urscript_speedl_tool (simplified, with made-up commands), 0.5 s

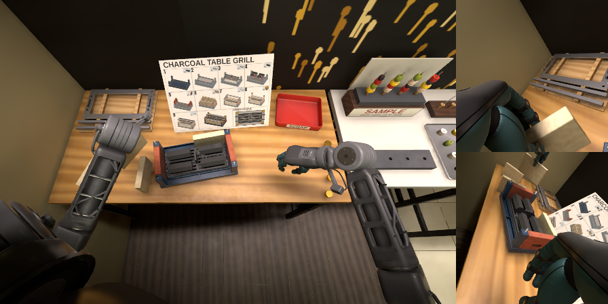R 203 662 231, 0 100 2, -90 -1 44, 20, tips 15 29 124, 24 65 125, 6 64 125, -10 40 66. L -337 617 299, -3 100 2, 87 4 -49, 17, tips 15 -29 124, 25 -60 126, 6 -62 125, -10 -42 56. Base. Head 35 66. Camera 825, 0 91 40, 100 0 0

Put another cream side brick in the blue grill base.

right: speedl(in_tool([0.000, 0.000, 0.000, 0.00, 0.00, 0.00]), a=5)
right: rq_move(202)
right: set_thumb([0.000, 0.000, 0.000])
right: set_index([0.000, 0.000, 0.000])
right: set_middle([0.000, 0.000, 0.000])
right: set_ring([0.000, 0.000, 0.000])
left: speedl(in_tool([0.107, 0.067, -0.019, 0.00, 0.02, 0.72]), a=5)
left: rq_move(250)
left: set_thumb([0.000, 0.000, 0.000])
left: set_index([0.000, 0.000, 0.000])
left: set_middle([0.000, 0.000, 0.000])
left: set_ring([0.000, 0.000, 0.000])
set_base([0.000, 0.000, 0.000])
set_head([0.00, 0.00])
